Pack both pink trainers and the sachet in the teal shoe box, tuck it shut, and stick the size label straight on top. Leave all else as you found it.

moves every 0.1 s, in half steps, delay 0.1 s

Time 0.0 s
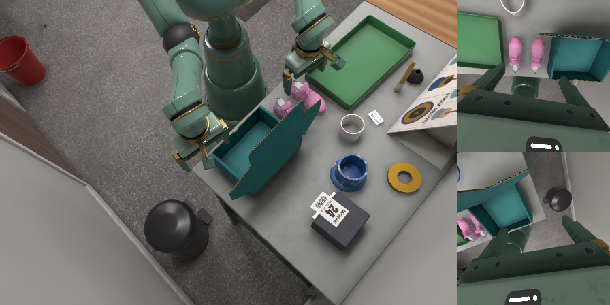C566 R461693332500600500419500441110e448664398 L527707390500600501419500441110e527665460

hold
L501498498
L508490493495500497500e516498499
L520476483489500494500e538494502
L533462477484502492500e561486500
L541448474479504489500e582476503
L544444480477506488500e602466508
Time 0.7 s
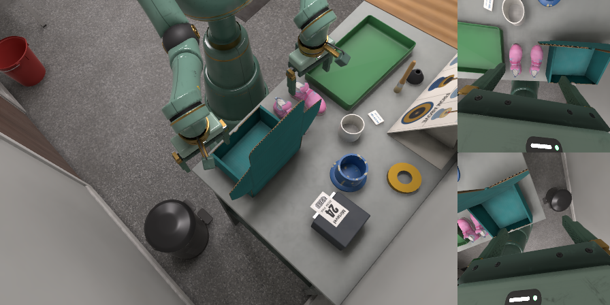C566 R461694331500600500419500441110e448664398 L531702386504600494419499442110e534664460

R499498502 L544444494480506492500e615452513
L544452514486508493500e624438522
L546464538493506496500e625424532
L549478566502502501500e622412544
L550490590509496505500e609408555
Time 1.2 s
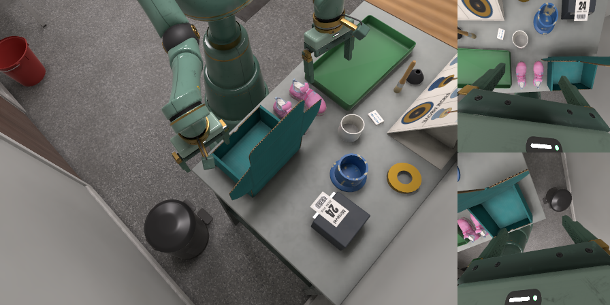C566 R461693331500600500419500441110e448664398 L543689387512597477416498446110e564650465

L550498607516490508500e597404565
L545502616521484511500e578410566
L537502619522478514500e561418568
L526502609520478513500e543432564
L518498591518480514500e530446554
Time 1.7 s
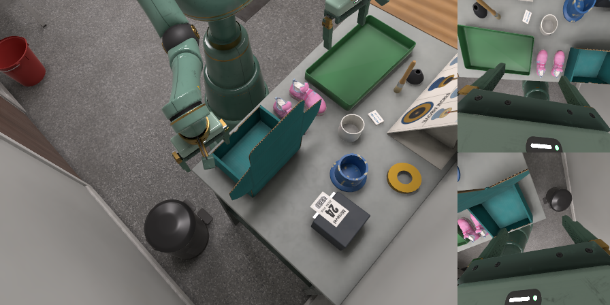C566 R461694332500600500419500441110e448664398 L554688411508599488421499439110e587627482

L510498566512484511500e518462539
L505498539508490506500
hold
hold
L500500500
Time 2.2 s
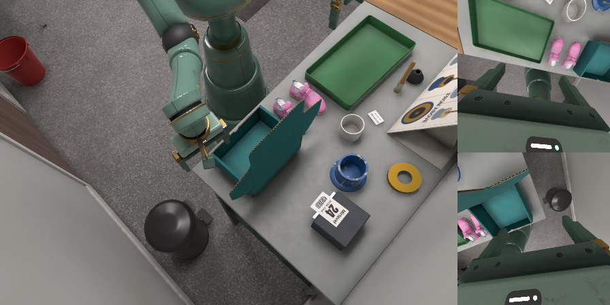C566 R461693332500600500419500441110e447664398 L558688429500600499430499428110e592618491

hold
hold
B500494498
B500484495
B500474493
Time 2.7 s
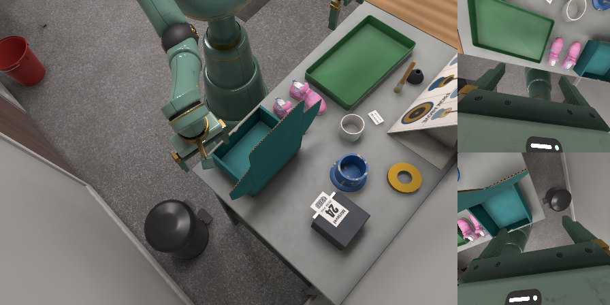C566 R460693331500600499419500442110e446664398 L557688428500600499430499429110e591618490

B500465490
B501458487
B501452486
R500500500 B500451486
B500452486
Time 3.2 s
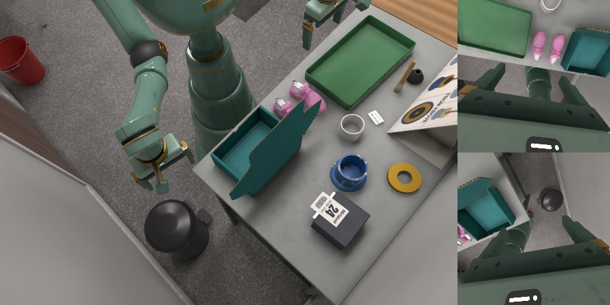C566 R439693320500600500417500445110e428664387 L540688413500600500427500431110e576618474

B500455487
B500460488
B500470491
B500480494
B500490497
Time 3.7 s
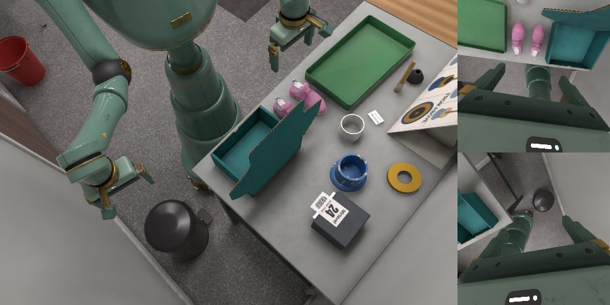C566 R412694308501600500414501449110e406664376 L517688396500600500424500435110e558618456

hold
hold
hold
hold
hold
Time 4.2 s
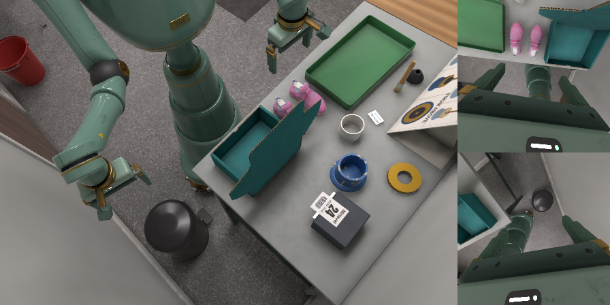C566 R411693308500600500414500449110e404664375 L517688396500600500424500435110e556618454

hold
hold
hold
hold
hold
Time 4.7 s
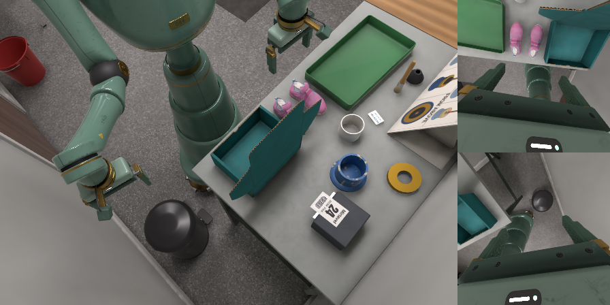C566 R411693308500600500414500449110e404664375 L517688396500600500424500435110e556618454

R500502500 L500502500
R500508500e520504504 L500510500e500508500
R499520502e527514505 L499520502e501520498
R501534503e516530504 L499532502e501532498
R500544500e504540502 L500542500e500540500
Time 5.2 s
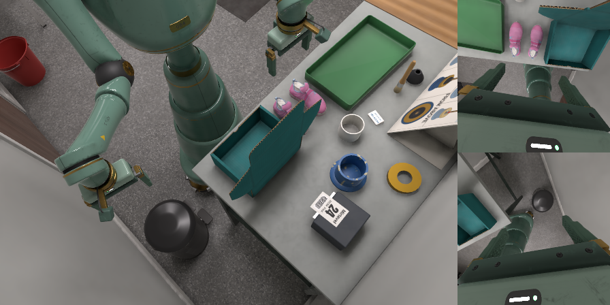C566 R411697308501600500414500449110e407665376 L516691396500600500424500435110e556620454

R498552499e497546501 L500552500e500546500
R497550501e497546501 L499550502e501546498
R499544502e500546500 L499544502e501544498
R500544500e500546500 L500544500e501544498
R500546500e498546499 L500544500e501546498
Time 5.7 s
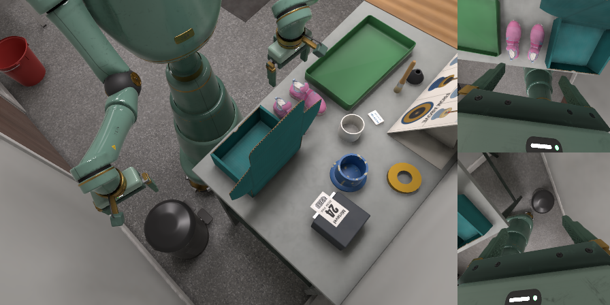C566 R411710308500600500414500449110e407677376 L516704396500600500424500435110e556632454

R500540500e501544498 L500540500e503542499
R500538500e503542499 L500538500e503540499
R499542502e503542499 L499542502e501542498
R499544502e506542501 L499542502e501542498
R500542500e513540500 L500542500e504542497
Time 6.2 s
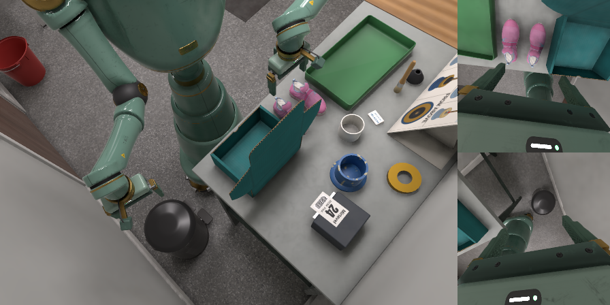C566 R411721308500600500414500449110e407688376 L516716396500600500424500435110e557643454

R500538500e521538500 L500538500e504542497
R500542500e518540500 L500542500e504544497
R500544500e511542501 L499544502e504546497
R499540502e505542498 L499542502e504544497
R499538502e505542498 L498538499e504540497
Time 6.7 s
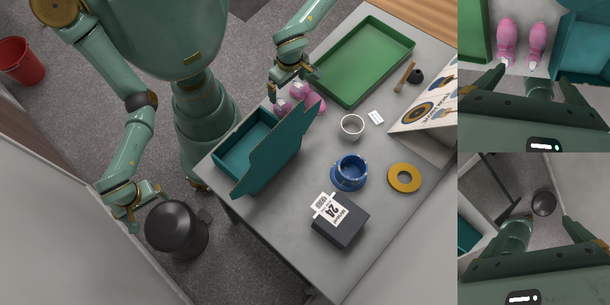C566 R411733308500600500414500449110e411699376 L517727396500600500424500435110e557655453

R500532500e508540497 L500532500e505536496
R500522500e512532495 L499522502e505530498
hold
hold
hold
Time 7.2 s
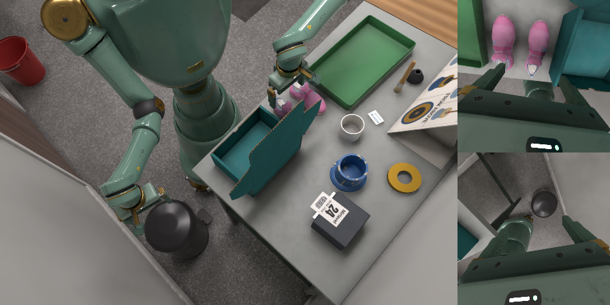C566 R411738307500600500414500449110e413708376 L517733396500600500424500435110e558663453

R499502502
L500502500
L500502500500500500470
L500522500
L501548498
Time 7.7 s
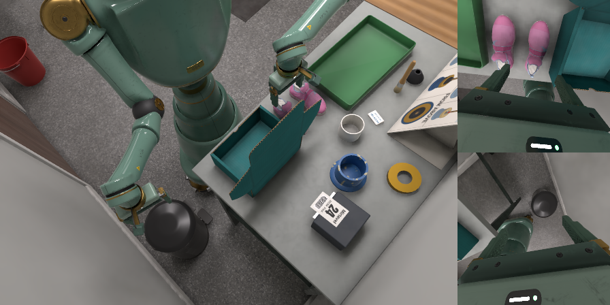C566 R411739308500600500414500449110e413708376 L516733396500600500424500435080e558663453

L501566498500498500500
L501574498
L501576498500498500500
L501578498500498500500
L501568498
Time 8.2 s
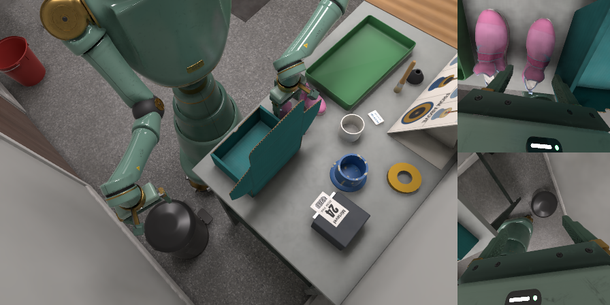C566 R411739308500600500414500449110e413708376 L517752395500600501425500434080e555672451

L501552498498498499500
L502530501
L499512502
hold
hold
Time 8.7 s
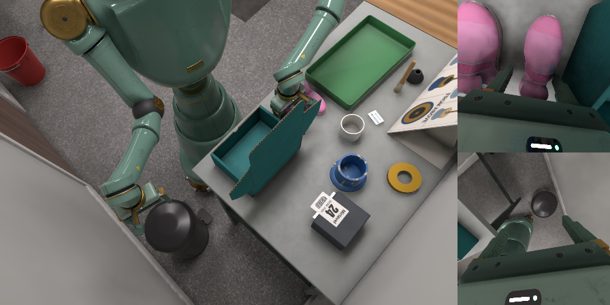C566 R411739308500600500414500449110e413708376 L517762395500600500426500433080e552678451

L500498500500500500460
L500498500500500500460
L500498500500500500460
L500500500500500500481
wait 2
L500468500
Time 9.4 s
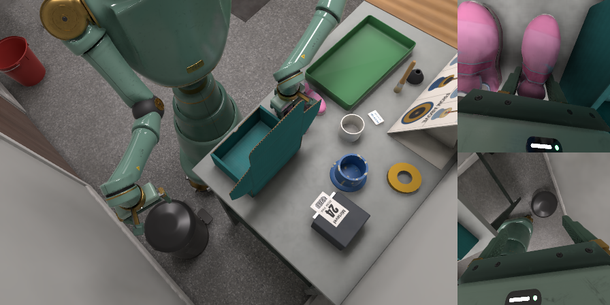C566 R411739308500600500414500449110e413708376 L517762395500600500426500433049e552678451

L500432500
L500406500500502500500
L498396499500508500500
L493404492500528496500
L488424485501548489500
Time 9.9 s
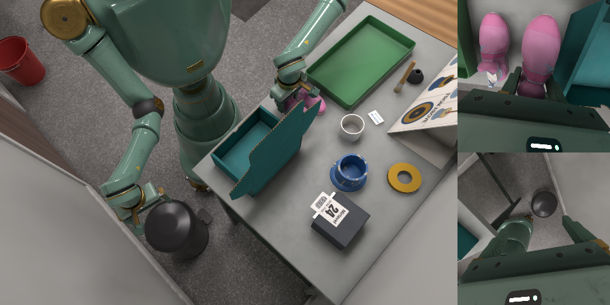C566 R411739308500600500414500449110e413708376 L517744395500600499424500435049e556669452

L486456479500558487500
L484480476500562487500
L484494476500562487500
L481496472499562486500
L477498466499560486500
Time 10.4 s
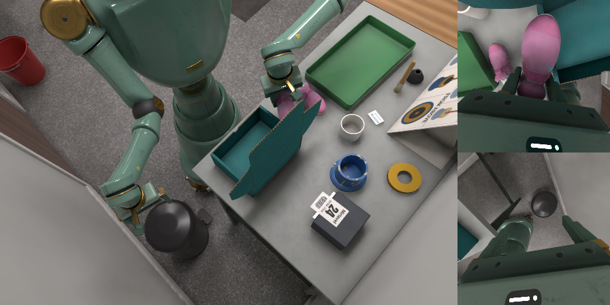C566 R411739308500600500414500449110e413708376 L513733389510599497402510481049e555665443

L475500457499562486500
L472500447499562486500
L465500438499562486500
L459498427499562486500
L457500423499560488500
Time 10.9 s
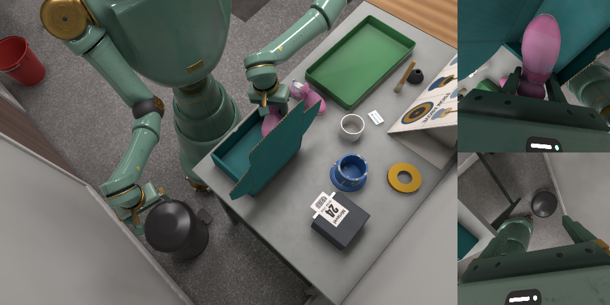C566 R411739308500600500414500449110e413708376 L506734376519597488410522537049e548667431

L463500433498548490500
L473500452499532493500
L485498476497516496500
hold
hold
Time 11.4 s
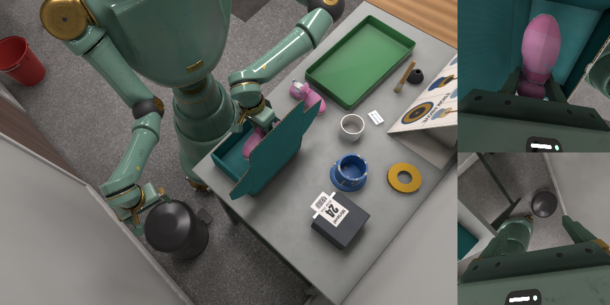C566 R411739308500600500414500449110e413708376 L498734362521596481431528566049e540669420

hold
L505522498
L512544495
L516560495
L516564495
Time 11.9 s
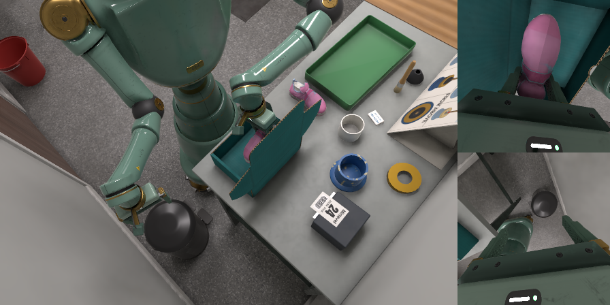C566 R411739308500600500414500449110e413708376 L499739361521596480431529567049e539672421

L516564495
L514560494
L509548496
L505532498499500502500
L503522499
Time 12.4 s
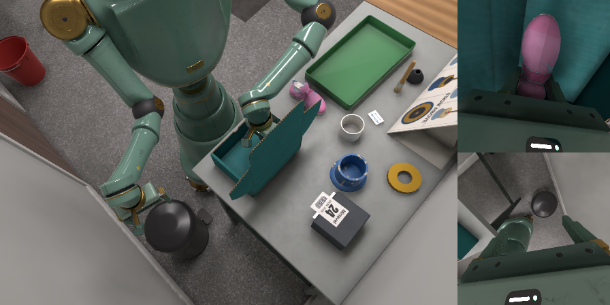C566 R411739308500600500414500449110e413708376 L504755359521596480431529567049e536681423

L503518499
hold
L500502500
hold
hold
L499500502500500500514
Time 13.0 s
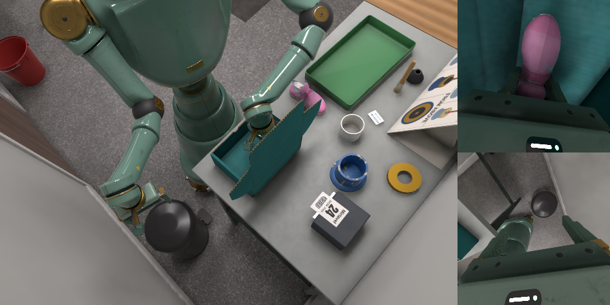C566 R411739308500600500414500449110e413708376 L504759359521596480431529567048e535683423

L499500502500502500512
hold
L499500502500500500500
hold
hold
L495472506
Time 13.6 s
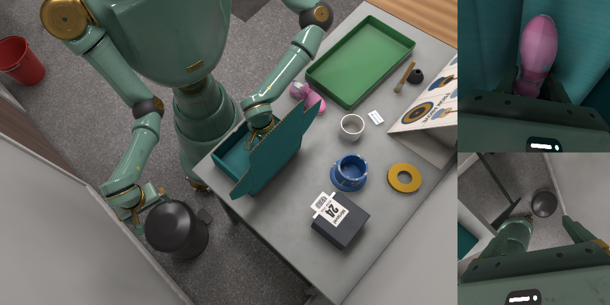C566 R411739308500600500414500449110e413708376 L504759359521596480432529567061e535683424

L488442514
L484422517500498500500
L484416521500494500500
L498426530501478503500
L510442541501460507500
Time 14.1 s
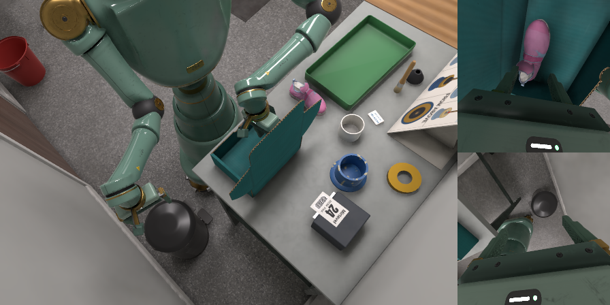C566 R411739308500600500414500449110e413708376 L501742363521596480429529564060e540676424

L522468548501446512500
L529490549501440512500
L531498548501438512500
L529500547501438514500
L531500548501436514500
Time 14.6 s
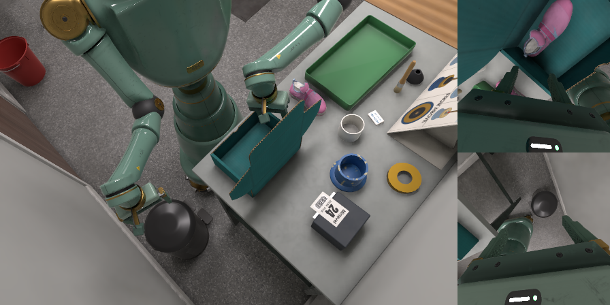C566 R411739308500600500414500449110e413708376 L507737376518598490404520521060e547671430

L532502551501436514500
L536502555501438512500
L542504563501440512500
L548508573500440513500
L556512583501442514500
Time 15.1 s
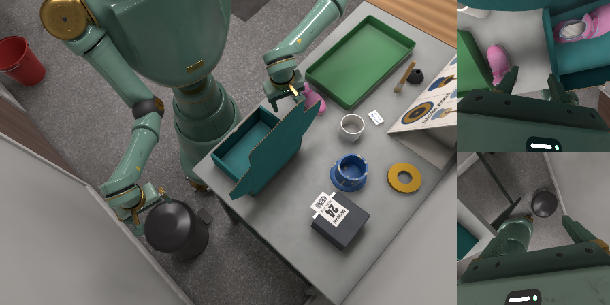C566 R411739308500600500414500449110e413708376 L517738390509600498407508464060e555668445

L560512588501448512500
L557514584502456510500
L545512569501468507500
L534508547500478504500
L516504524
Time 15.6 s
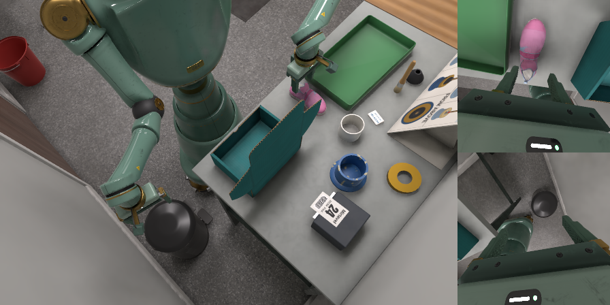C566 R411739308500600500414500449110e413708376 L531741411500600500428500430060e560664472

hold
hold
hold
L507524499503496499505
L513552498503492499500
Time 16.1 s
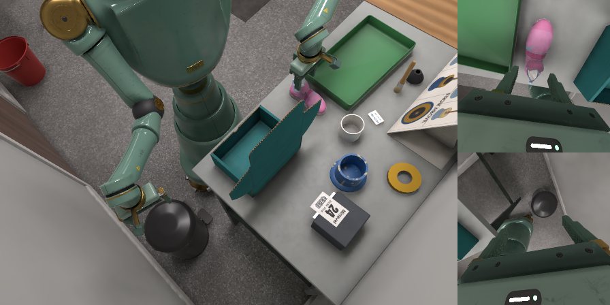C566 R411739308500600500414500449110e413708376 L533742413500600500430500429060e560663476

L510570498
L504570500
L499562502
L497548501
L500526500
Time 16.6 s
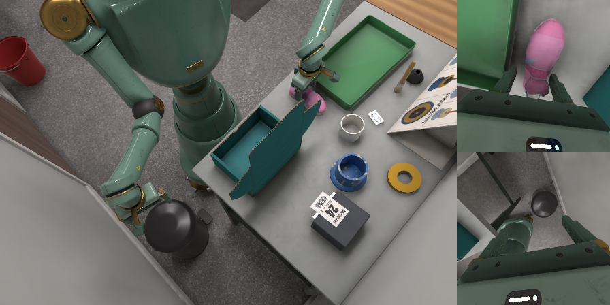C566 R411739308500600500414500449110e413708376 L535759413500600501432501426065e558670472

hold
hold
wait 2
L500500500500500500464
hold
hold
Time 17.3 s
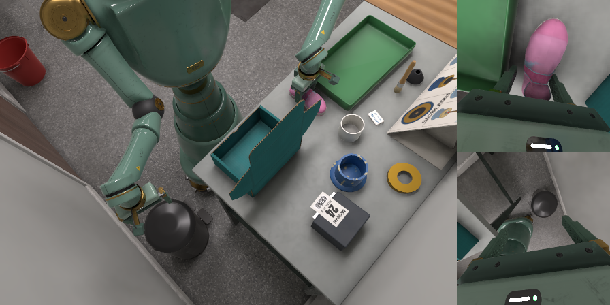C566 R411739308500600500414500449110e413708376 L535761413500600501432501426065e557672471

hold
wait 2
L499470502
L499438502
L498412499498502499500
L496400495498506499500e513452514
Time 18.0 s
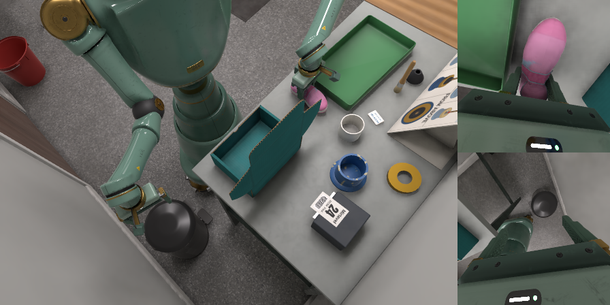C566 R411739308500600500414500449110e413708376 L535755413500600501432501426047e558669473

L482408484500520500500e512460490
L465424468500536500500e507478465
L452454454501550498500e501500442
L445476446502558496500
L441492444499558497500
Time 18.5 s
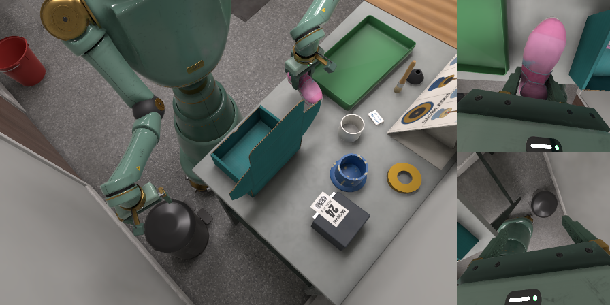C566 R411739308500600500414500449110e413708376 L528734406501600499416501445047e560662468

L439496443499560497500
L441498444499560497500
L441500444499560497500
L441500444499560497500
L441498444499560497500
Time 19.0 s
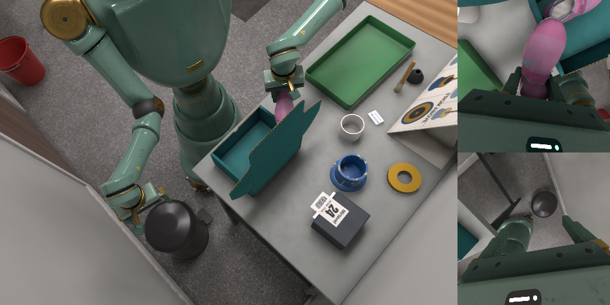C566 R411739308500600500414500449110e413708376 L514734393503600499400503492047e556667447

L441498444499560497500
L441498444499560497500
L442500447499558497500
L446500449496554498500
L456498459498542499500
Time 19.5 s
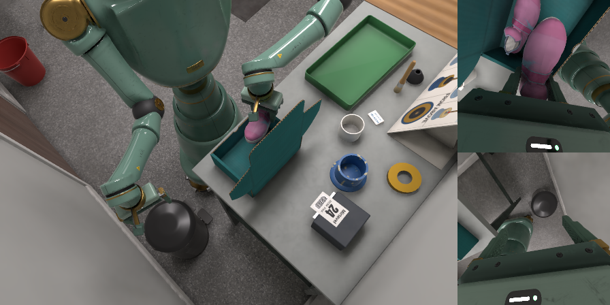C566 R411739308500600500414500449110e413708376 L497734376505600497414505551047e546670427

L471498473498528499500
L486498488498514499500
hold
hold
hold
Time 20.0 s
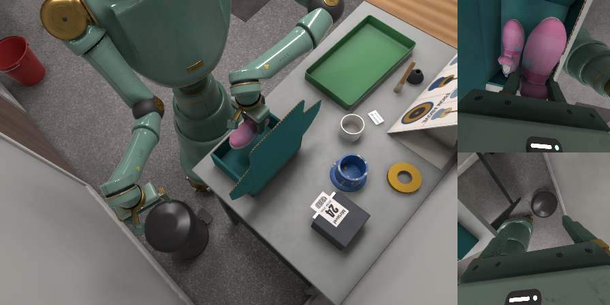C566 R411739308500600500414500449110e413708376 L490734370505600495428507569047e540671421

L504522502
L506546501
L508562502
L508566502
L509568500
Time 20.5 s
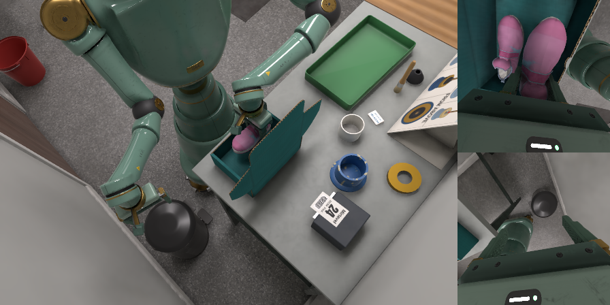C566 R411739308500600500414500449110e413708376 L491744370505600496428507569047e539676423

L509564500
L506548501
L504534502
L502524501
L502520501
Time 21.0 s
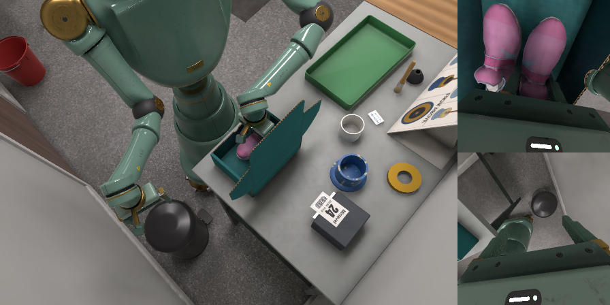C566 R411739308500600500414500449110e413708376 L493758370505600495428507569047e536684425

hold
L500502500
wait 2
L499498502500502500514
L499498502500502500512
hold
